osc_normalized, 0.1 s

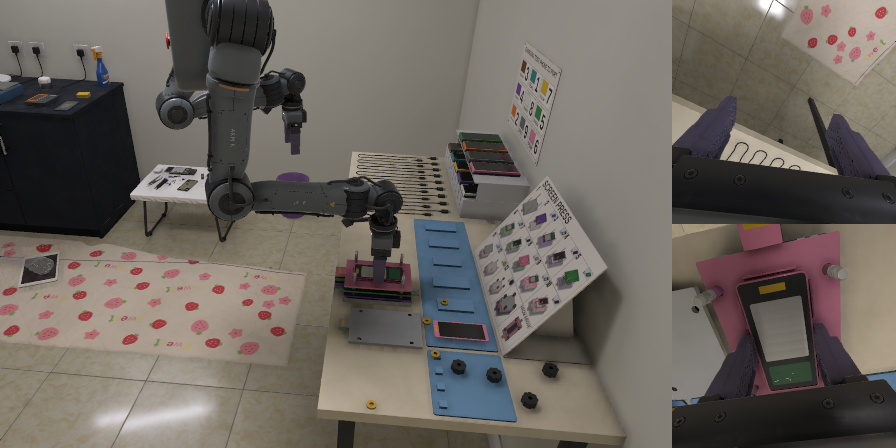R 354 -248 66, 0 0 -100, 34 94 0, 60. L 239 311 195, 0 0 -100, 0 100 0, 94. Base. Camera -54 -1219 828, 24 82 -52, 96 -27 3

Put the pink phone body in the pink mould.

[0.000, 0.000, 0.000, 0.000, 0.000, 0.000, -0.52, 0.000, 0.000, 0.000, 0.000, 0.000, 0.000, -1.00, 0.000, 0.000, 0.000]
